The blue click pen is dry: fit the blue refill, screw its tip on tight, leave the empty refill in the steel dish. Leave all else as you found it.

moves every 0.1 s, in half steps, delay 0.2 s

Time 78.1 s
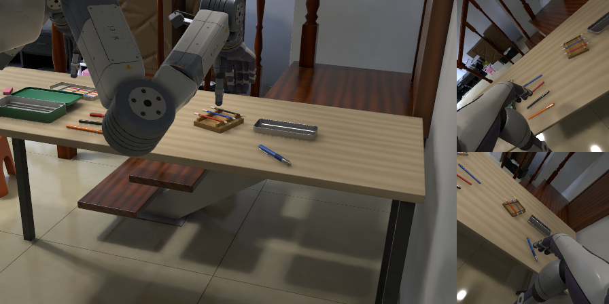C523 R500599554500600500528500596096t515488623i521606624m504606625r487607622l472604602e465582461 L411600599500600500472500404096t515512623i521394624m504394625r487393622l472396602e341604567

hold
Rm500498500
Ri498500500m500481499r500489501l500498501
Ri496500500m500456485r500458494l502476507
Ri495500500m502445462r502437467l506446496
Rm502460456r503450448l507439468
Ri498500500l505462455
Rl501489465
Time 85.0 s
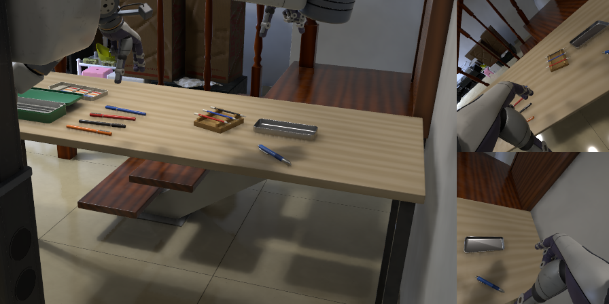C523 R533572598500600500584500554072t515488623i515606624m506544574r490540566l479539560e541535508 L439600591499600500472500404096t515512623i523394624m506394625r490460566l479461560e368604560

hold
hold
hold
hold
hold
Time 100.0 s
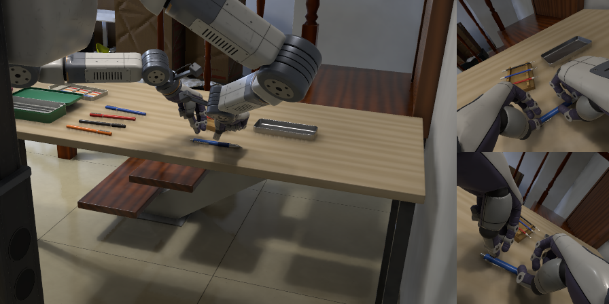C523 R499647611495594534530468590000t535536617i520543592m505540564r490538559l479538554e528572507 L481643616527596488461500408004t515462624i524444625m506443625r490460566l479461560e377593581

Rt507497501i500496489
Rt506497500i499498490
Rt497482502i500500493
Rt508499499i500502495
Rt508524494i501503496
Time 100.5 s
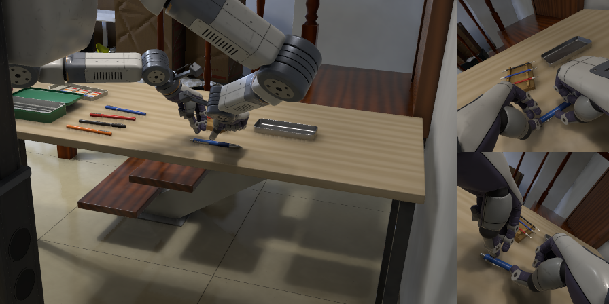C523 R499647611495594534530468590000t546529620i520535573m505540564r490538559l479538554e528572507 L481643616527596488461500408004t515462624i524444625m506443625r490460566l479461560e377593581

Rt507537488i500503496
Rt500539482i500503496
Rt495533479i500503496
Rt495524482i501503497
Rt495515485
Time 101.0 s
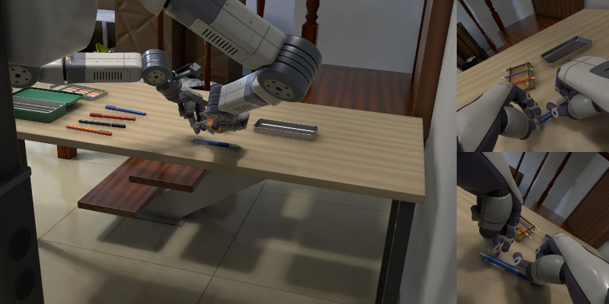C523 R499647611495594534530469590000t552561607i520540566m505540564r490538559l479538554e528572507 L481643616527596488461500408004t515462624i524444625m506443625r490460566l479461560e377593581

Rt495508489
Rt496505491
Rt497503494
hold
Rt498501498
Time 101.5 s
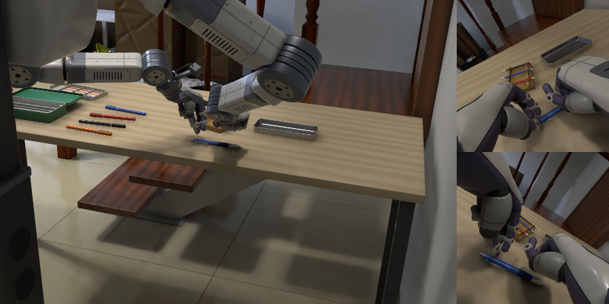C523 R499647611495594534530468590000t545582587i521542563m505540564r490538559l479538554e528572507 L481643616527596488461500408004t515462624i524444625m506443625r490460566l479461560e377593581

Rt498501499 L502502501
Rt498501500 L507514505e509492508
L513526506e514484515
Rt498501500i500499500 L512530508e515484513
L507528505e510490507
L501516503
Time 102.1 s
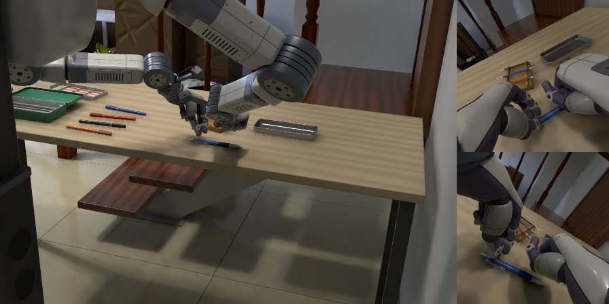C523 R499647611495594534530469590000t543582585i520543564m505540564r490538559l479538554e528572507 L483647617527596488461500408004t515462624i524444625m506443625r490460566l479461560e379590583

L500506500
hold
hold
hold
hold
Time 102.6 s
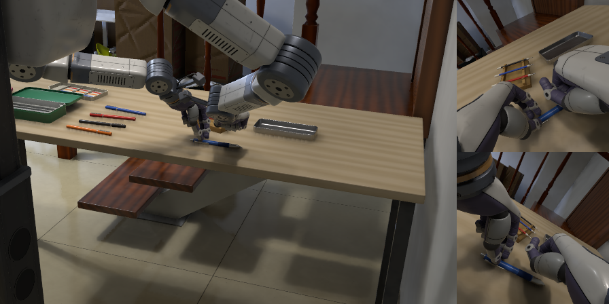C523 R499647611495594534530468590000t542582586i520543564m505540564r490538559l479538554e528572507 L483650617527595488461500408004t515462624i524444625m506443625r490460566l479461560e380590583

L498508499t500501500
L498514499
L500520500t499501500
L499524502
L499528502
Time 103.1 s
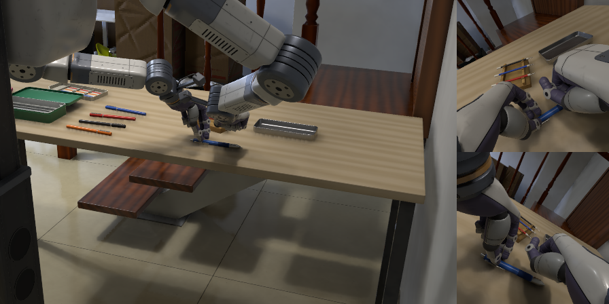C523 R499647611495594535530468590000t542582586i520543564m505540564r490538559l479538554e528572507 L483650617528595488461500408004t516463624i524444625m506443625r490460566l479461560e380590583

L498532503
L498536503
R504504505 L498538503
hold
hold
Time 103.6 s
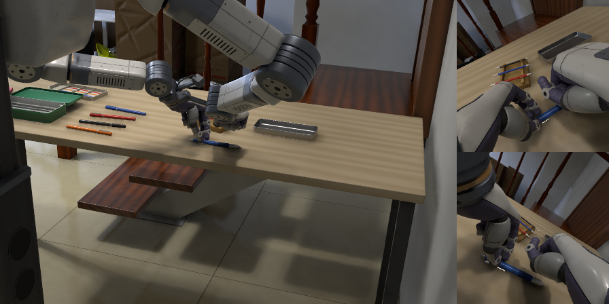C523 R499647611496594535530468590000t542582586i520543564m505540564r490538559l479538554e528572507 L484650617528595488460501408004t516463624i524444625m506443625r490460566l479461560e380590582

L498526506t498507502i500494500m500495500
L498518506t498508502e498496506
L498510506t498509502e497490515
L499500504t498507501i500498500e497490515
L497492501t500501500m501496502e497490512
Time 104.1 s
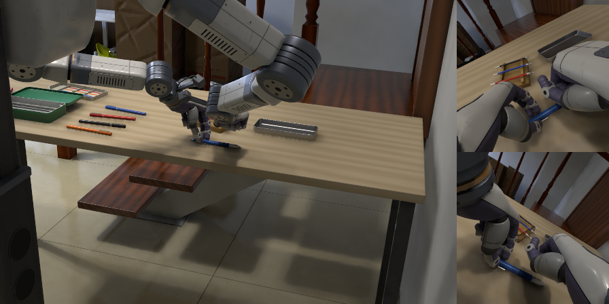C523 R500647611495594534530469590000t542582586i520543564m505540564r490538559l479538554e528572507 L484651617527595488461500408014t514469625i524439625m506441624r490460566l479461560e380589584

L498492499t501498499m501496501e498490513
L500486500m500499500e497488515
L502480501e495488518
L500476500e495486518
L500478500e496486517
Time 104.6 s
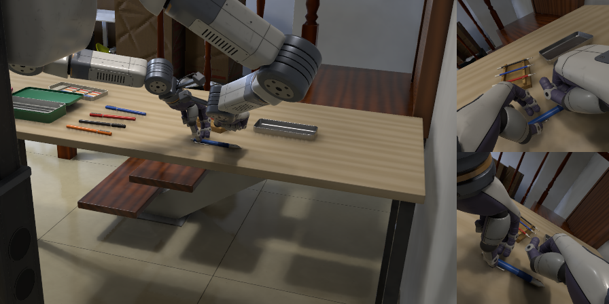C523 R500647611495594534530468590000t542582586i520543564m505540564r490538559l479538554e528572507 L483648617527596489461500408016t515469624i524438625m506437625r490460566l479461560e379586588

Le498490511
hold
hold
hold
R508510503500506500500 L500500500500502500500t500495500i500505500m500505500
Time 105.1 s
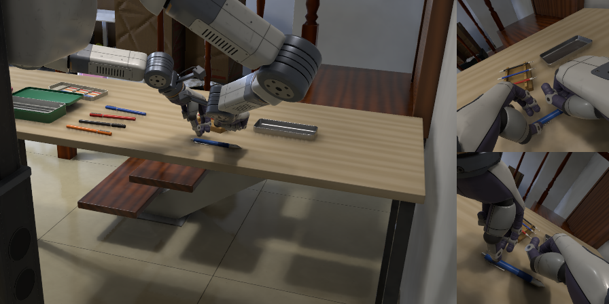C523 R499647611495594534530469590000t542582586i520543564m505540564r490538559l479538554e528572507 L483645617527596488461500408016t515469624i524438625m506437625r490460566l479461560e379585590

R513516506500510500500 L500500500500504500500e498490511
R509514504499508502500 L500502500500506500500t500495500i500505500m500505500e499486516
Lt501496499i500502499m500502499l500500499e498488513
L498504499500504500500t501489497i499506498m500505498r500499498l500500498
L498502499500504500500t500497499i500502499m500502499r500499500l500500499
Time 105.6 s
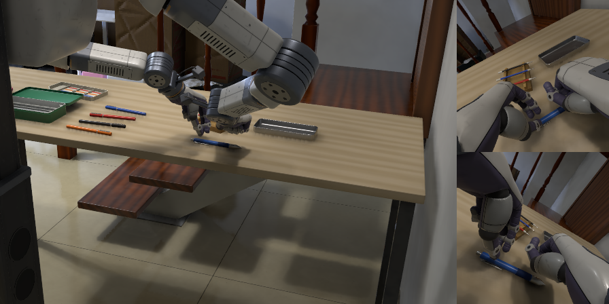C523 R501650612496594534535469588000t542582586i520543564m505540564r490538559l479538554e527573507 L483646617527596488458500409005t515463624i524444625m506443625r490460566l479461560e379583593

Lt501493498i499504499m500504499r500499498l500500498
Lt501490496i499505498m500505498r500500497l500500497
Lt501492497i499504499m500504499l501500497
Lt499506502i501497501m500496502r500500502l500500502
L501502498m500496502r500500502
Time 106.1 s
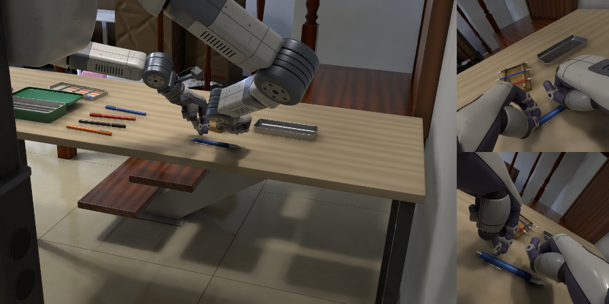C523 R501649612496594534535469588000t542582586i520543564m505540564r490538559l479538554e527573507 L483646617527596487457500410000t516456622i523447624m506448623r490459563l479461557e378582593

L501516498r500500502
L501528498t500503501r500500501
L501522498
L500508500
hold
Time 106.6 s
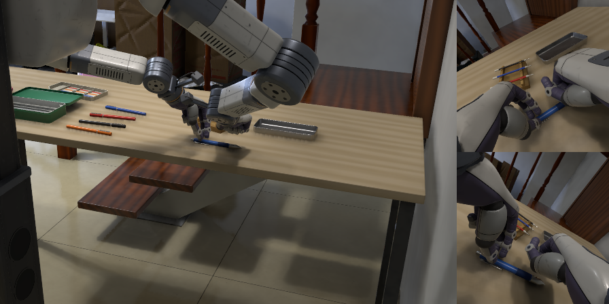C523 R501649612496594534535469588000t542582586i520543564m505540564r490538559l479538554e527573507 L483650617527596487457500410003t515462624i524444625m506444625r490460565l478461559e379583591

hold
L500502500
L500508500
L500512500
L500516500
L500520500
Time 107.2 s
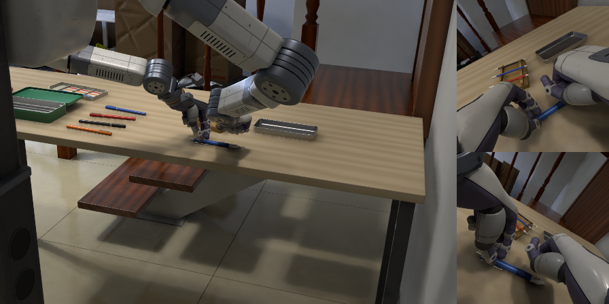C523 R501649612496594534535469588000t542582586i520543564m505540564r490538559l479538554e527573507 L483650617527595487457500410004t515463624i524444625m506443625r490460566l478461559e379584591

L498522499
L498526499t499497499
L497530498t499496499
L497532498t499494499
L497534498t500492498i499501500m500499501
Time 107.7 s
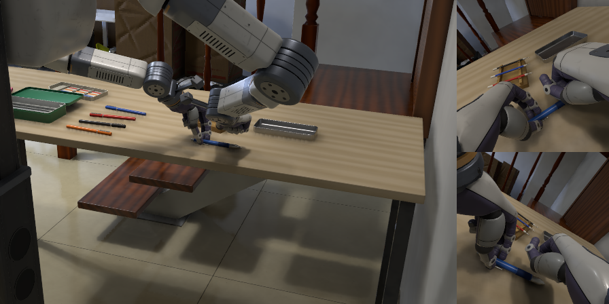C523 R501649612497594534535469588000t542582586i520543564m505540564r490538559l479538554e527573508 L484651617528595488456501410008t515467625i524443625m506444624r490460566l478461559e380584590

Lt500488497i499503499m500501500r500500498l501500499
Lt501485495i499505498m500503499r500500497l501500497
Lt501485495i499506498
R504506505 Lt501483495i499506498m500504499r500500497l501500497
R506520509500498500500 L496536499t501481494i498508498m499505499r500500497
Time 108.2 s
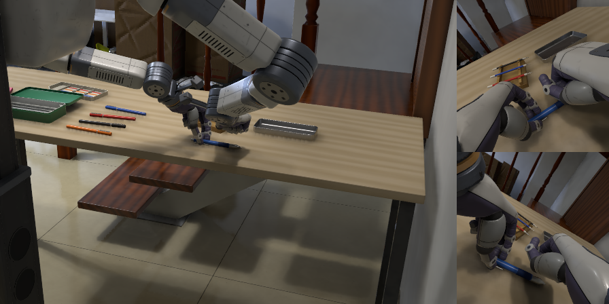C523 R501649612497594534535469588000t542582586i520543564m505540564r490538559l479538554e527573507 L484652617528595488456501410007t516466625i524443625m506444623r490460563l479461557e380584590

R509536511500496500500 L496538499t501480493i498508497m499506499l500500498
R511546512e487518513 Lr499500497l500500498
R509548511499498502500 L496540499t501481494m500505499l500500498
R508544510 Lt501482494r500499497l500499498
R504542505
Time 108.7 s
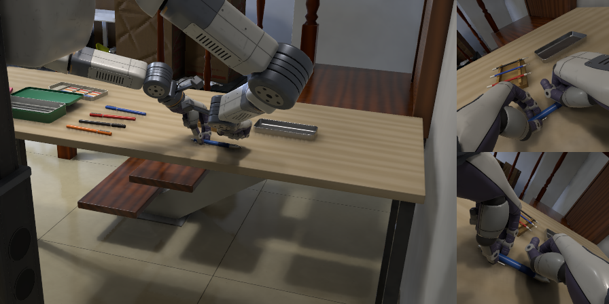C523 R502655613496594534533469589000t542582586i520543564m505540564r490538559l479538554e525576509 L484652617528595488456501410006t516465625i523443625m506444623r490460560l479461554e381584590

R504542501
R504548498497500501500m500499506 Lt500481494r499499499l500499499
R503550495m500499509 L497542501
Rm500500511r499499503 L497544501
Ri502498501r499499504 L497546501t500482493r500499499l500499499
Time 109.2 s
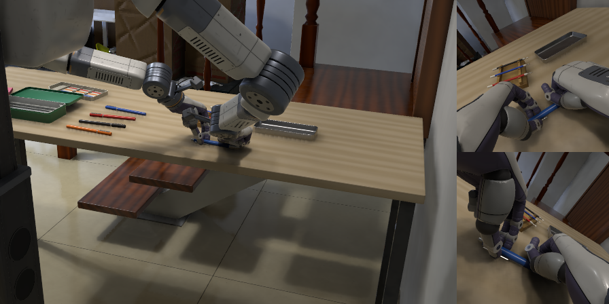C523 R502659615497594535532468589000t542582586i520543563m506542558r490538557l479538554e522580511 L484652617528595488456502410006t517464625i523442625m507443623r490459557l478459552e381584589

Ri502497501r499498505
Ri502496501m499500511
R503554495500498507500i502496501m499500511r501498504 Lm499507499r500499500
R503558492499498509500r501498503 Lt501479492i498511496m499508498
R500558486499498509500i501497501m500500511r502499502 Lt501478492i498512496m499509498
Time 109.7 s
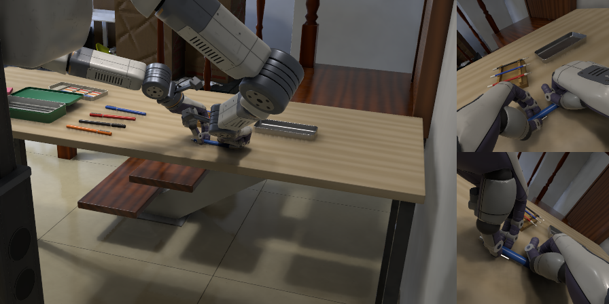C523 R502659614498594534532468589000t543582586i521542564m505542560r489537559l478538554e522580511 L484652617529595489456503410006t517463624i523441625m507443623r490458556l478458551e381584589

R498558482502500508500i500497501r501499501 L499548502t501477491i498513496
R497558479508502506500m500500510r501499499
R496558478512504503500i500499500r500498497
R496556478515504503500i500500499m500498507r499498495 L496548502t501478491
R497558479518504502500m500495502r498499497 Lt501479492i498511496m499508498
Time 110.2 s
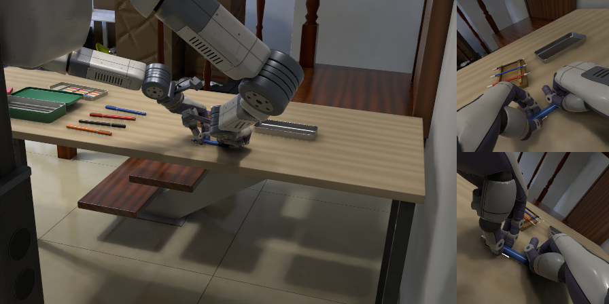C523 R502659613498592538531464588000t543581587i521541564m505545563r491537560l479538554e520582507 L484652617529595489456503410006t517463624i524442626m506443623r490457556l478458551e381584589

R499558480516502501500m500493499r499501500
R499556480512502503500r500502502
R498556482507502505500m500493499 Lt501480493
Rm500493498
R502554494m501493498
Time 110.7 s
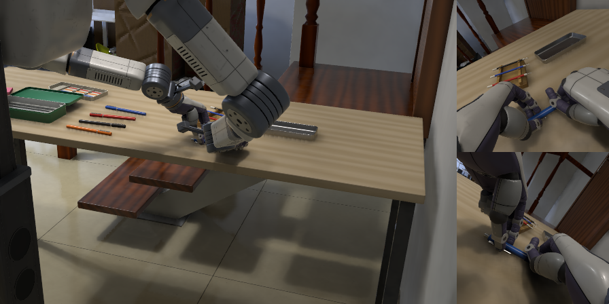C523 R502659611502586551531451581000t542582586i520542563m505545563r490537558l479538554e513589499 L484652617529595489456503410006t517463624i523442626m506443623r490457556l478458551e381584589

Rm501493497
R502552494m501493497
R503536495493500510500m501493497
R506518499m501493497 Lt500481493m500508499
R507500507496502509500m501496497e517484504 L496548502
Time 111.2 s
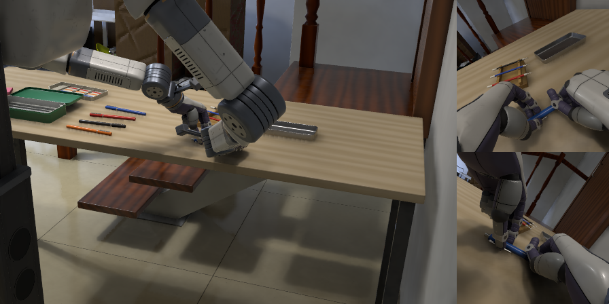C523 R502659610503585552531449580000t542582586i520542563m506540563r490538558l479538554e513589498 L484652617529595489456503410006t517463624i523442626m506443623r490457556l478458551e381584589

R510484514497502508500m500501499e522480507 Lm500507499
R512482525494500505500m499507502
R509492533488498507500m499506503 L496544499
R510500536487496505500 Lt500481493i499509497
R510504531489498505500m500500501
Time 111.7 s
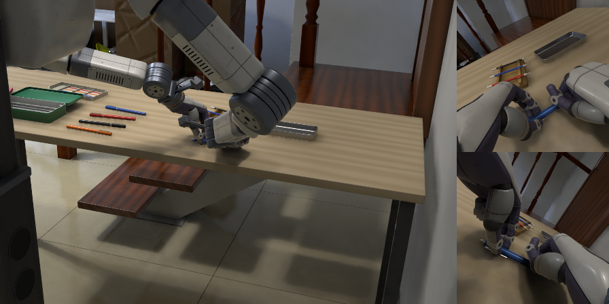C523 R502655612499588547534456583000t542582586i520542563m506539562r490538558l479538554e519584502 L484652617528595488456502410006t517464624i523443625m506444623r490457556l478458551e381584590

R508506520493498503500
hold
R505506503499500502500
hold
R504510505
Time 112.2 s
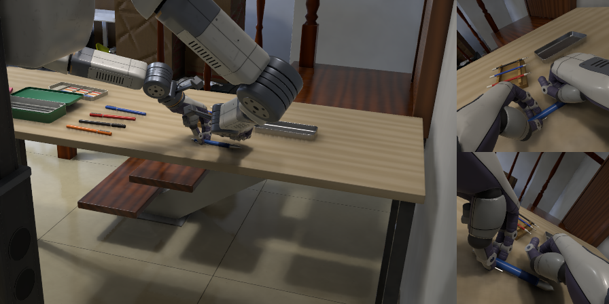C523 R503655617496591542534462586000t542582586i520542563m505540564r490538558l479538554e520582507 L484652617528595488456502410006t517464624i524443625m506444623r490457556l478458551e381584590

R502524501499506497500
R501538496502510494500
R496534485501508496500
R492522476
R489522466m500498503 L496542499
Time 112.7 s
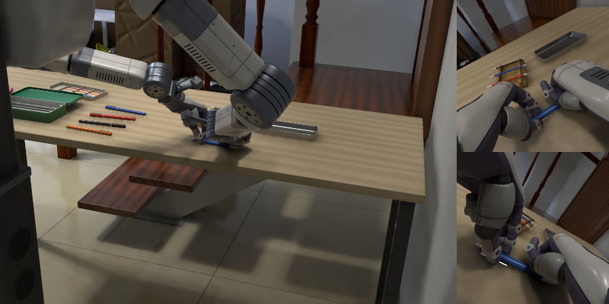C523 R503658615501590543537460584000t542582586i520542563m505541562r490538558l479538554e517586506 L484652617528595488456502410006t517464624i524443625m506444623r490457556l478458551e381584590

R489520466m500496504e497500476
R493510478e502496482
R499498497m500496502e506492495
R513488531m500498498e508494517
R524484553m500501497e506494533
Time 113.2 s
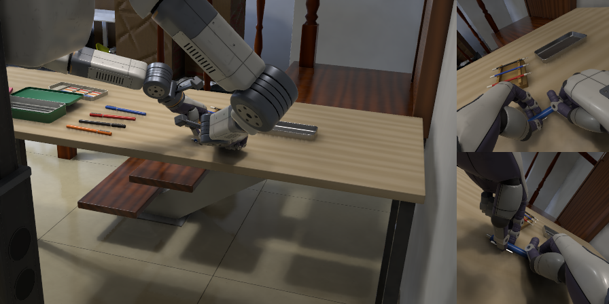C523 R500658609501591542537460584000t542582586i520542563m505538567r490538558l479538554e518584501 L484652617528595488456502410006t517464624i524443625m506444623r490457556l478458551e381584589

R520494542m500503497e502498528
Rm500503499e500500510
R504506505500500500500
hold
hold
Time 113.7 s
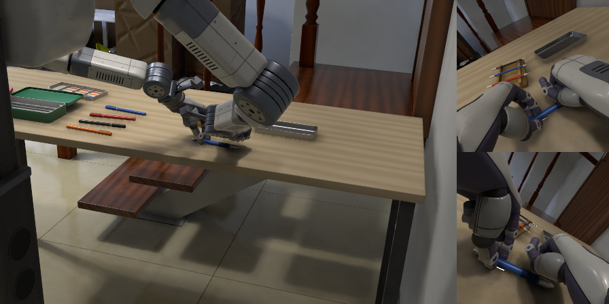C523 R503655616501591542537460584000t542582586i520542563m505540564r490538558l479538554e519584506 L484652617528595488456501410006t517464624i524443625m506444623r490457556l478458551e381584590

hold
hold
R507506505
R508510506
R507512507
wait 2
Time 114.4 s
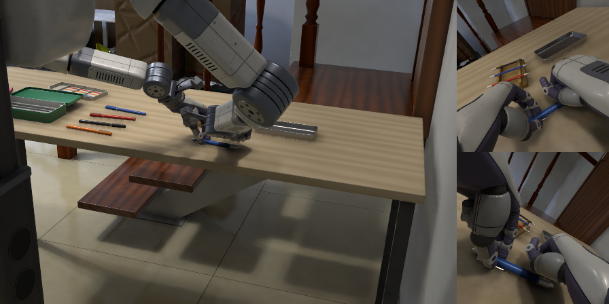C523 R503656616501590543537460584000t542582586i520542563m505540564r490538558l479538554e518584506 L484652617528595488456501410006t517465624i524443625m506444623r490457556l478458551e381584590

hold
R503520502
R501532498
R496528485
R492520473
R488522465m500497502e498502474
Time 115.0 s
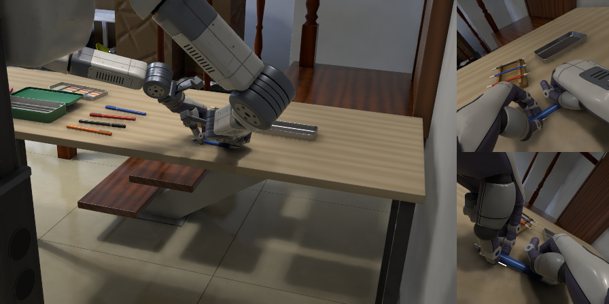C523 R503658616501590543537460584000t542582586i520542563m505541563r490538558l479538554e517586506 L484652617528595488456501410006t517464624i524443625m506444623r490457556l478458551e381584590

R489520466m500496503e499500477
R493508478m500496503e502496482
R499498497m500496502e505494493
R511492530m500499499e503498517
R523496552m500502498e501502534
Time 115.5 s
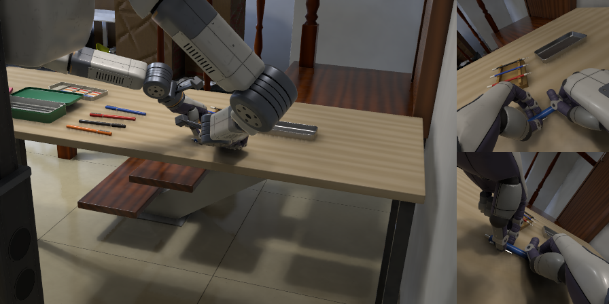C523 R500658609501591542537460584000t542582586i520542563m505538566r490538558l479538554e518584501 L484652617528595488456502410006t517464624i524443625m506444623r490457556l478458551e381584590

R520512542m500503498e492510529
R510526517e487514513
R498524492e490510493
R494520474m500501502e495504479
R490522464m500499503e496504473
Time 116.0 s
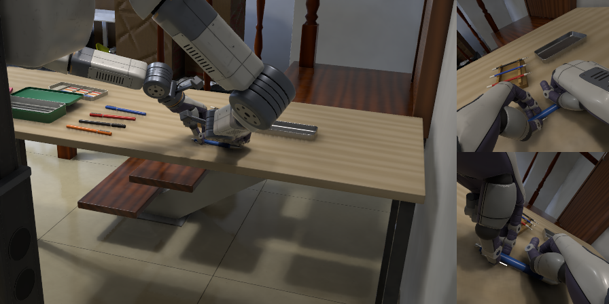C523 R503658616501590543537460584000t542582586i520542563m505541562r490538558l479538554e517586506 L484652617528595488456502410006t517465624i524443625m506444623r490457556l478458551e381584590

R489520466m500498504e496504473
R493508478m500496504e502498479
R501498496m500496502e506494492
R512492528m500497498e503496517
R523494552m500500497e501502534
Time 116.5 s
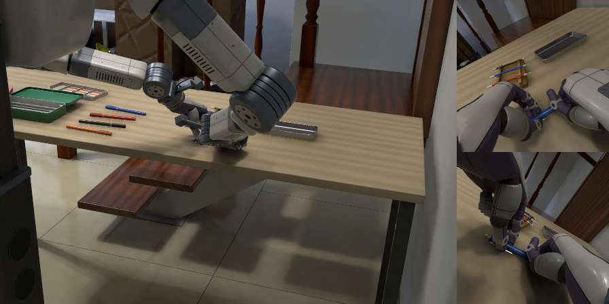C523 R500658609501591542537460584000t542582586i520542563m505539567r490538558l479538554e518584501 L484652617528595488456502410006t517465624i524443625m506444623r490457556l478458551e381584590

R518512544m500502498e491510530
R509528516m500503499e487514513
R500524490e490510493
R494520474500502500500m500501502e495506479
R490522464m500499504
